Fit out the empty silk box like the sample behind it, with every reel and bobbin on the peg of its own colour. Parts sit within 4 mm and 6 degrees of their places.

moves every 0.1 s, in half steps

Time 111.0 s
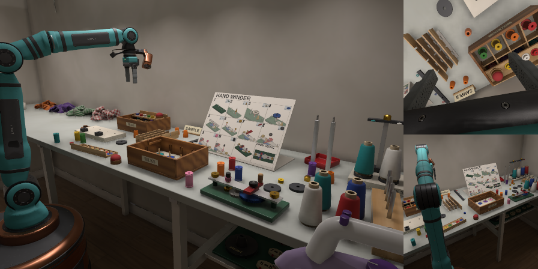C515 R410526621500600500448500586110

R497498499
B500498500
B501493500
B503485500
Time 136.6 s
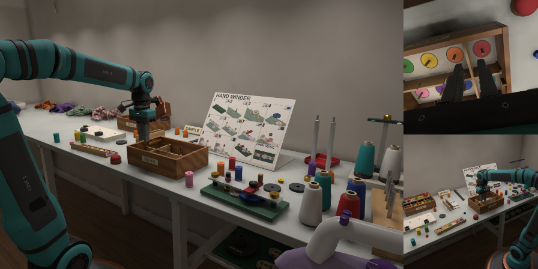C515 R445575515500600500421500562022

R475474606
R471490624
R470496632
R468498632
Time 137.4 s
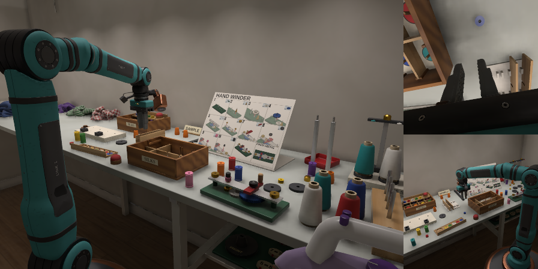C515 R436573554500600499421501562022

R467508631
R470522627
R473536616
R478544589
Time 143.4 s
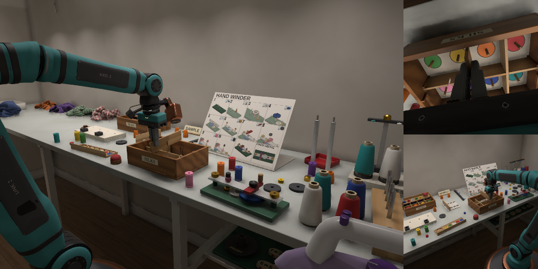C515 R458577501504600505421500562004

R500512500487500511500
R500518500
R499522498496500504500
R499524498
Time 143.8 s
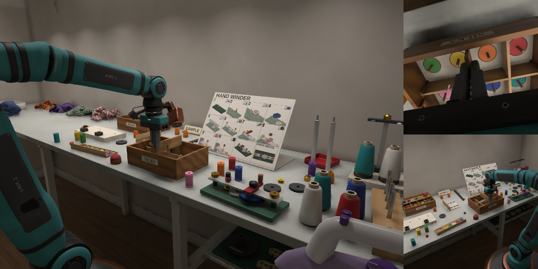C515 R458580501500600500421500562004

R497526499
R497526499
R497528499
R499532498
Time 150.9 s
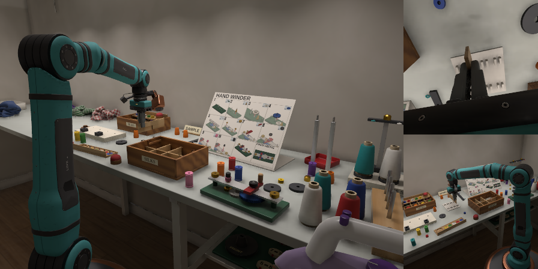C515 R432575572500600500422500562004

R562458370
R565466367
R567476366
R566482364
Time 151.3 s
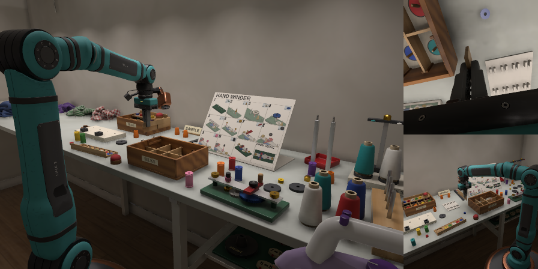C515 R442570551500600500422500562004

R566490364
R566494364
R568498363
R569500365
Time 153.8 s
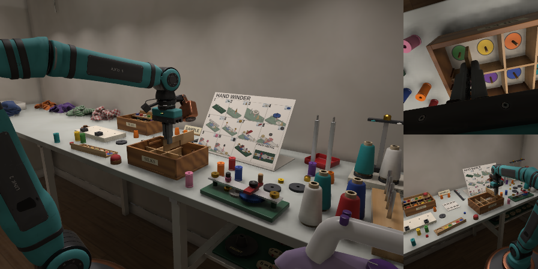C515 R472572491500600500421500562004

R496528496513500491500
R496524496510500493500
R496518496
R496510496
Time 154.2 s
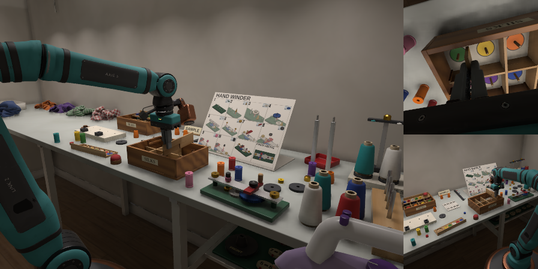C515 R471577491504600506421500562004

R497508495495500503500
R498506496490500507500
R500512500488500508500
R500518500490500507500
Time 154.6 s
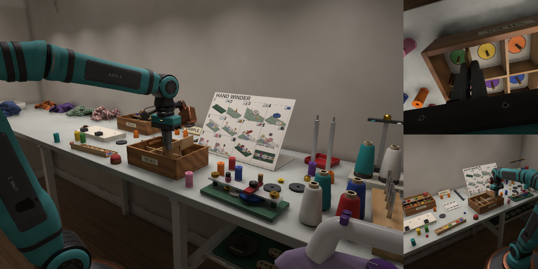C515 R471579491501600502421500562004

R498522501
R497524499
R497526499
R499526498
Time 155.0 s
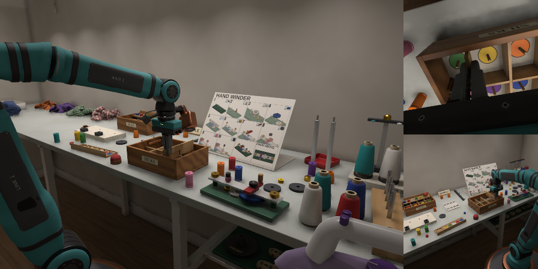C515 R471583491500600500421500562004

R499528498
R499532498
R497534499
R497536499
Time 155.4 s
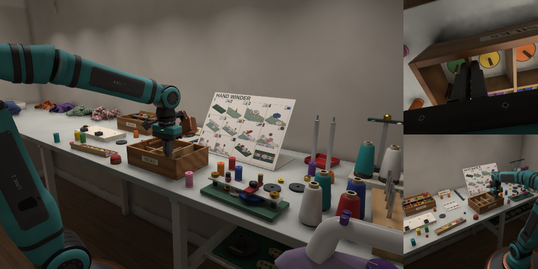C515 R471588491500600500421500562004

R499532498
R499530498
R499522498
R499514498
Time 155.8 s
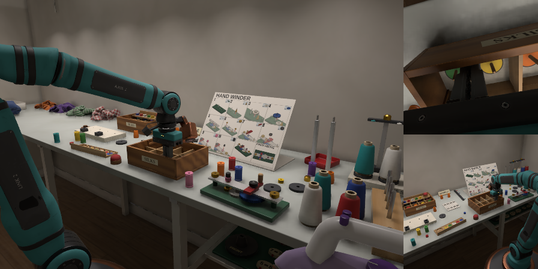C515 R471593491500600500421500562004

hold
hold
R499500498500500500500
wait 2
R499500498500500500512
hold
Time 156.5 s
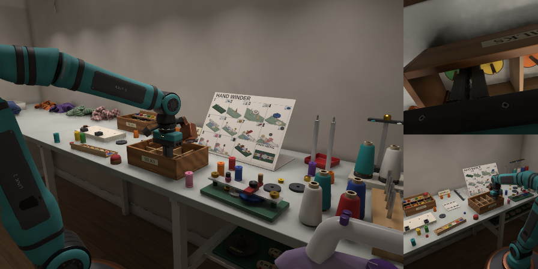C515 R471593491500600500421500562006

hold
R498498501
R498486501
R498464501
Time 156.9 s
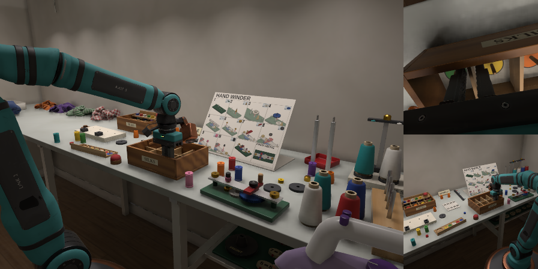C515 R472593491500600500421500562016

R499432498
R499400498
R506390490500506500500
R517400476500516500500
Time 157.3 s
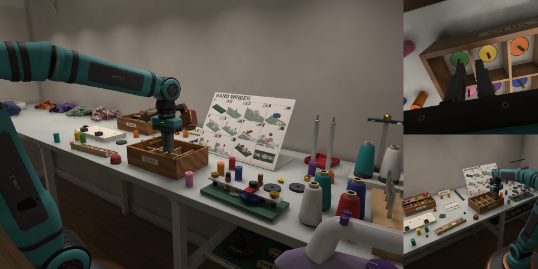C515 R472578490500600500422500563016

R529428456500528500532
R542458441500540500500
R548480431500546500500
R551494427500548500500
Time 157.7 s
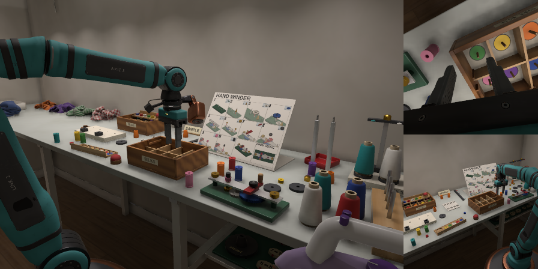C515 R479571481500600501437499578048

R553500427498550501500
R553502427497550499500
R553516427497548499500
R550540430499546498500
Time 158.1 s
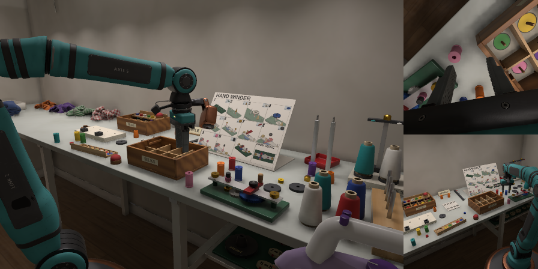C515 R487572470500600500460500592048

R540560442499538498500
R527568460499526498500
R513554478499514498500
R504534489
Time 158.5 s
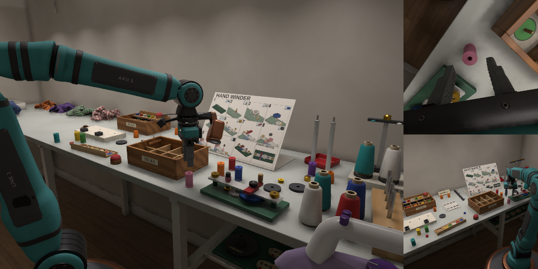C515 R492582463500600500474500597048

hold
R499502498
hold
hold
R500514500
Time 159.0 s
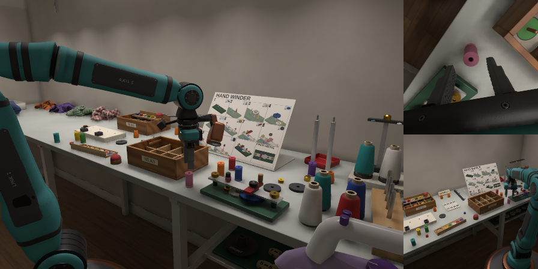C515 R492583463500600500475500597048

R500530500
R500548500
R500552500
R497546499
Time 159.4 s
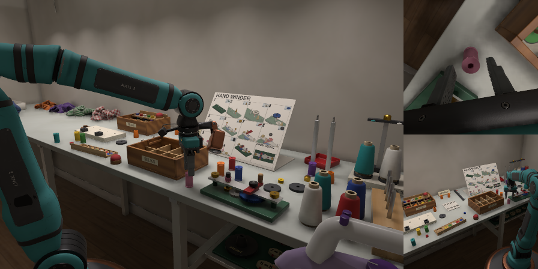C515 R492589463500600500475500597048

R497538499
R497524499
R497516499
hold
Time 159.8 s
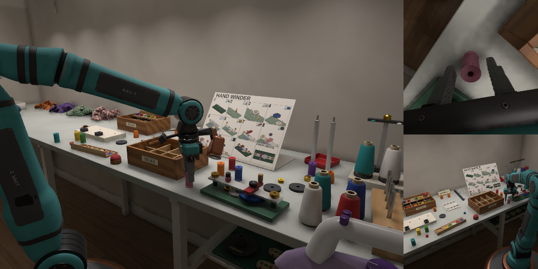C515 R492595463500600500475500597048

hold
hold
R500498500500500500460
R500498500500500500460
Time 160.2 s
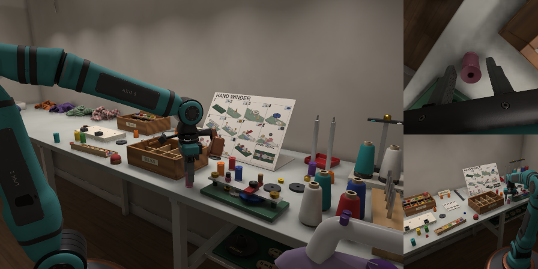C515 R492595463500600500475500597035

R500498500500500500460
R499498498500500500473
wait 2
R498488501
R498468501500502500500
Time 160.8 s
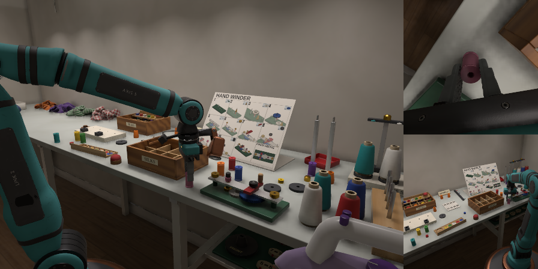C515 R492595463500600500475500597026

R498438510500506500500
R500408522500514500500
R500394540500524500500
R502394557500534500500
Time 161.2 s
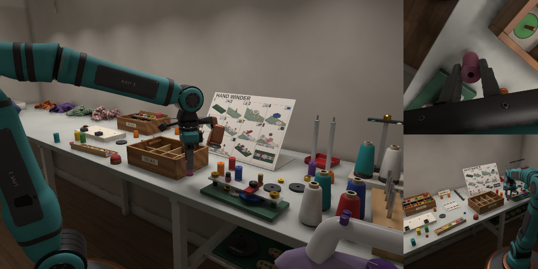C515 R492583466500600500481500598026

R501410569500542500500
R502432575501546502500
R501452578501546502500
R501470578501546502500
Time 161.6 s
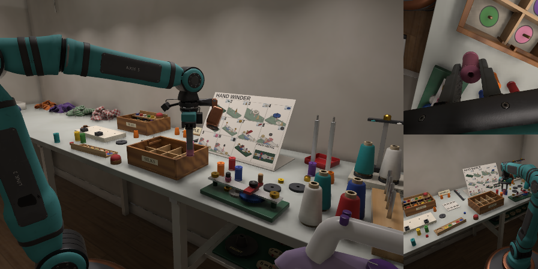C515 R493572476500600500502500600026

R502482580500546500500
R503492577500546500500
R503498577502546499500
R503500577502546499500
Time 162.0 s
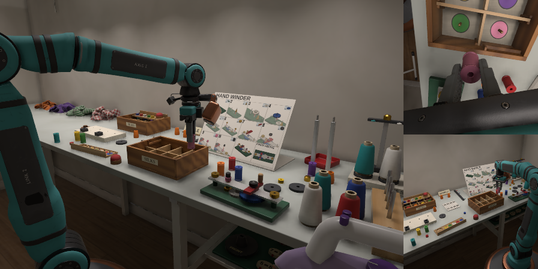C515 R494569490500600499530501595026

R501502578502546499500
R503504577500546500500
R501506569500540500500
R501508555501532502500
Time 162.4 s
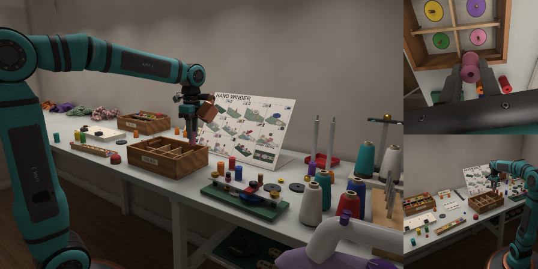C515 R494570503500600499553500585026

R500506536503522501500
hold
hold
hold
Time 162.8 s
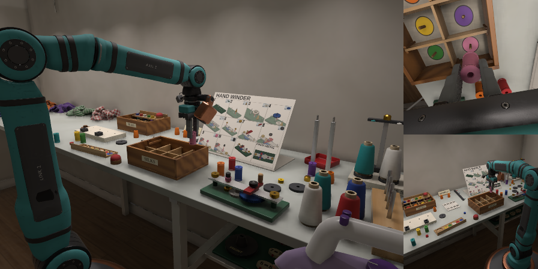C515 R495571508500600500561500579026

hold
R499516498
R498534496
R498554496
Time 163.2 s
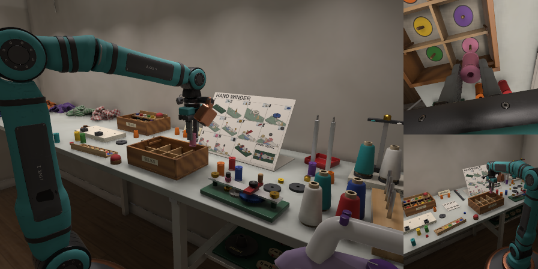C515 R495574507500600500561500579026

R498562496
R497560499
R497552499
R498542501
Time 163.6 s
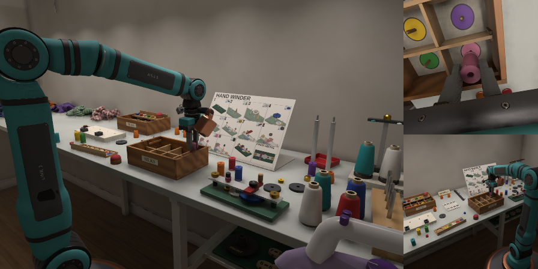C515 R494584507500600500561500579026

R499536498
R499536498
R499534498
R499532498
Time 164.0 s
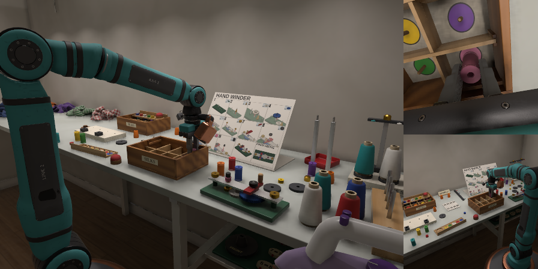C515 R494590507500600500561500579026

R499524498
hold
hold
hold
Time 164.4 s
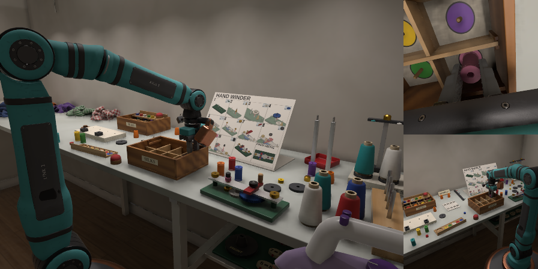C515 R495592507500600500561500579026

R497498499500502500510
hold
hold
hold
R499496498
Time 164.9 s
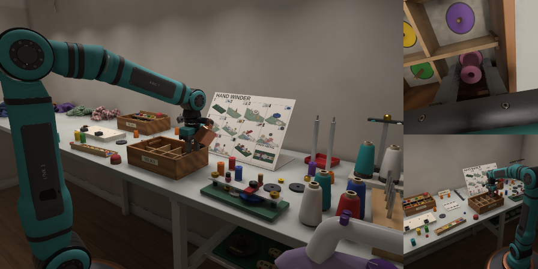C515 R494592507500600500562500578036

R499480498
R499458498
R500426500
R503406496
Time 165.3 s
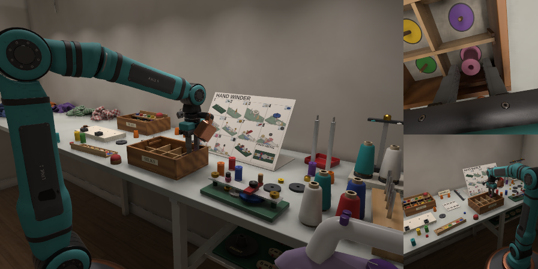C515 R495585507500600500562500578036

R517406485
R536422469500500500512
R560450450
R579476434
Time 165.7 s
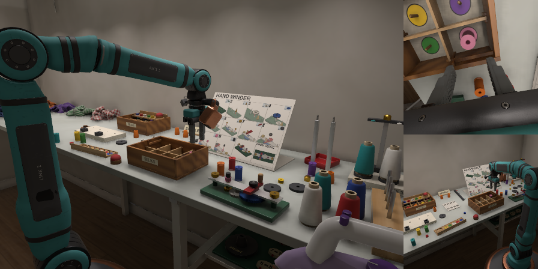C515 R501574502500600501562500579048

R590492426
R595504421
R588522426
R577542435
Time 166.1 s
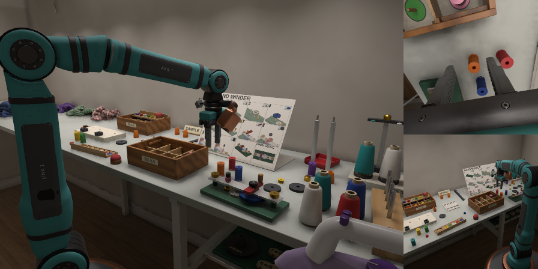C515 R515575490499600501562500578048

R553554453
R530552471
R512536487
hold
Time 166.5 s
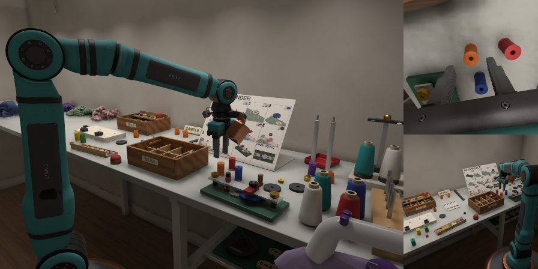C515 R521583486499600501562500579048

R499504498499500498500
hold
R497498499
hold
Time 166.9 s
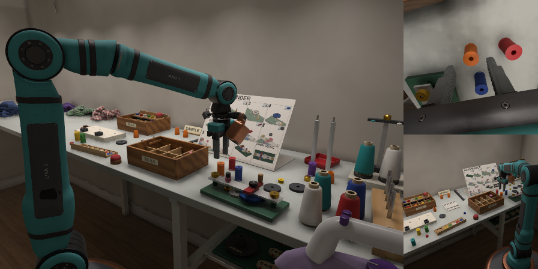C515 R521583486500600500562500579048

R498508501
R498522501
R498538501
R497548499
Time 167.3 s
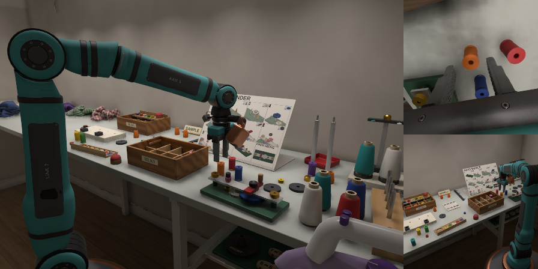C515 R521587486500600500562500579048

R497548499
R497542499
R497530499
R500520500
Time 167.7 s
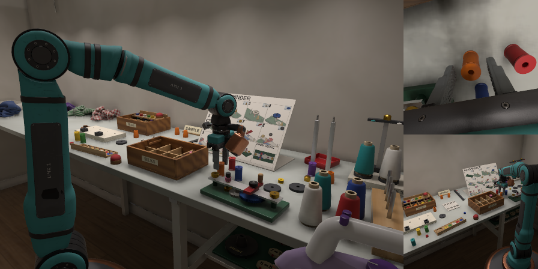C515 R521594486500600500562500579048

hold
hold
R497500499
R497498499500500500460
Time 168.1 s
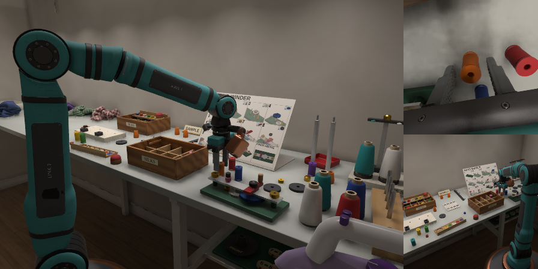C515 R521595486500600500562500579046

R497498499500500500460
R500498500500500500465
hold
R497494499
R496478500
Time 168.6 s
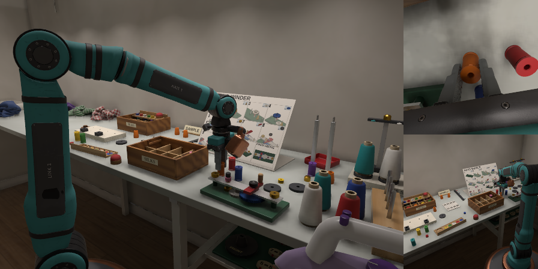C515 R521595486500600500562500579026

R492454502
R479422506
R462400513
R438392520
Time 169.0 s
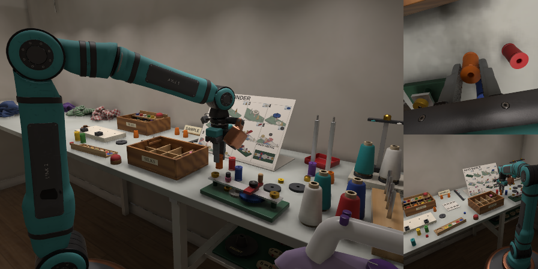C515 R519586487500600500562500578026

R418400528
R401414534
R389430538
R381450540
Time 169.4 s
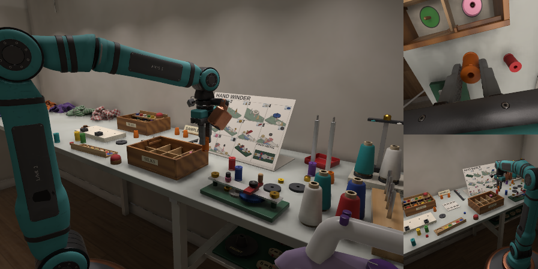C515 R504571492501600500562500578026

R376466542
R372482544
R369492543
R369500543
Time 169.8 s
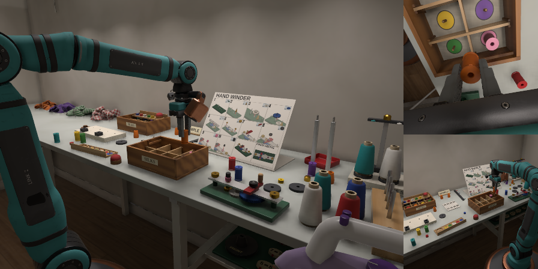C515 R487567498501600500562500578026

R369504543
R372508544
R378512541
R399518535
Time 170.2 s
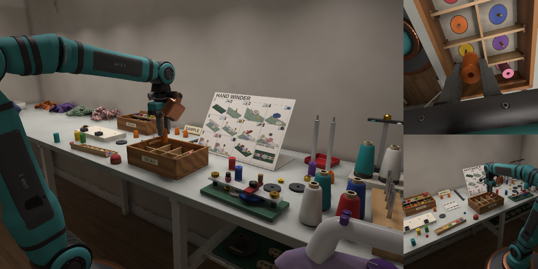C515 R464568506501600500562500578026

R425520524
R456514515
R479508506
hold
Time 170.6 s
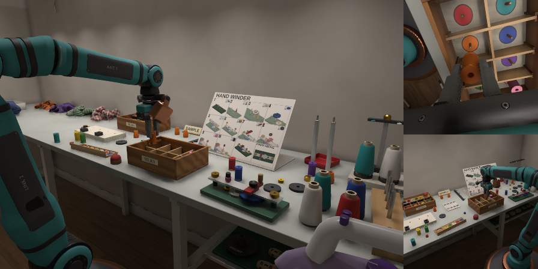C515 R455571509500600500562500578026

R497500499
hold
hold
R499516498
R499534498
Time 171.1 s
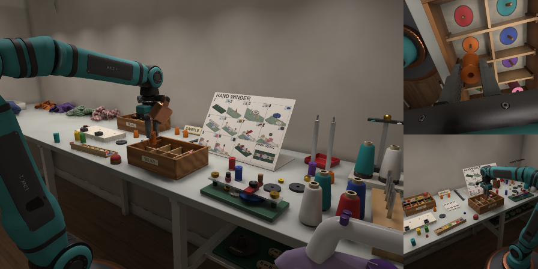C515 R454572509500600500562500579026

R499556498
R499564498
R499560498
R497552499
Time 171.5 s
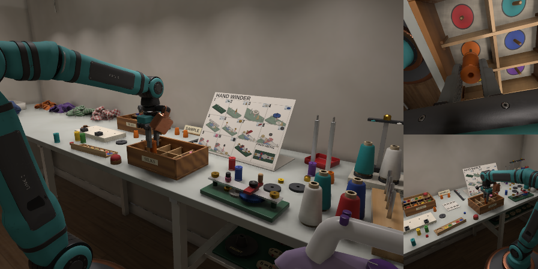C515 R455582509500600500562500579026

R497542499
R497536499
R499534498
R499534498
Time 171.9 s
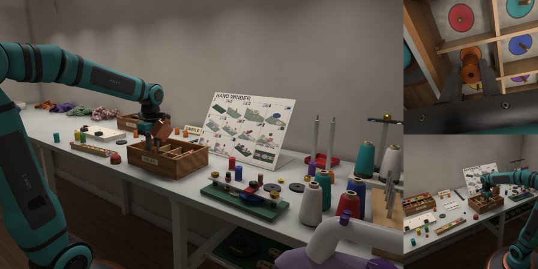C515 R454588509500600500562500579026

R499530498
R499524498
R499514498
R499506498
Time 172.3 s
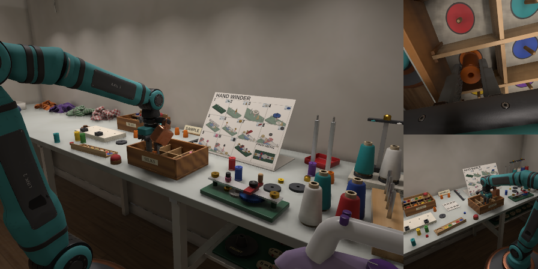C515 R454592509500600500562500579026

hold
hold
R499500498500498500510
hold
hold
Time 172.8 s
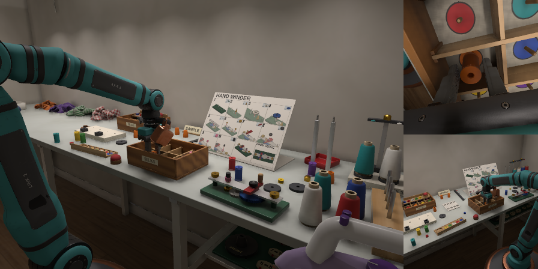C515 R454593509500600500561500579036

hold
R497484499
R498462501
R500428500
R502398499
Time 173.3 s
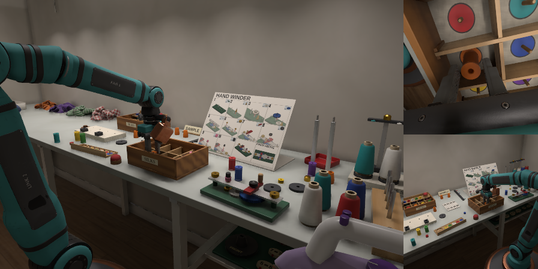C515 R454588510500600500561500579036

R518392495
R543406492
R577438488500502500512
R611466485
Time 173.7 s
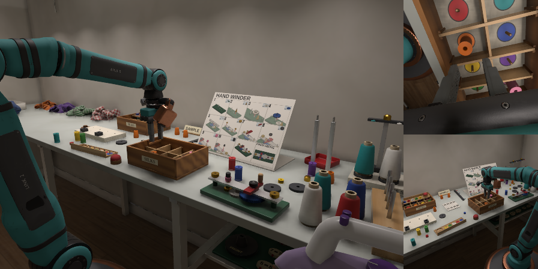C515 R460573509500600500561500579040

R632486483
R642496480
R647498480
R647500480
